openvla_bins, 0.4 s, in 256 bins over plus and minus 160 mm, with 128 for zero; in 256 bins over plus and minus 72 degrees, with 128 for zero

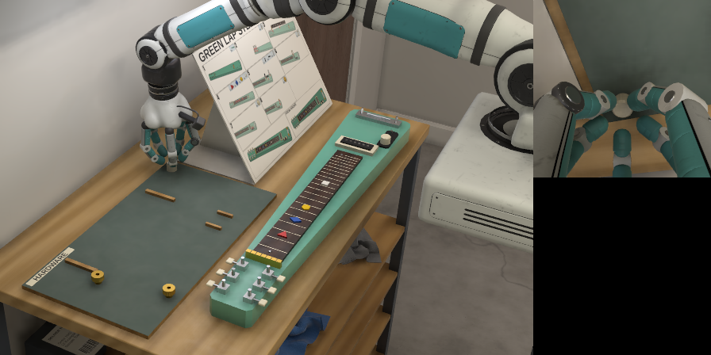R -201 -48 1782, 3 81 58, -99 -4 11, 29, tips 0 -22 146, 21 -7 146, 13 18 146, -13 18 146, -21 -7 146. Base. Camera 976, 4 -84 -54

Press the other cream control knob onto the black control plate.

127 138 135 128 128 128 46 128 128 128 128 128 128 128 128 128 128 128 128 128 128 128 128 128 128
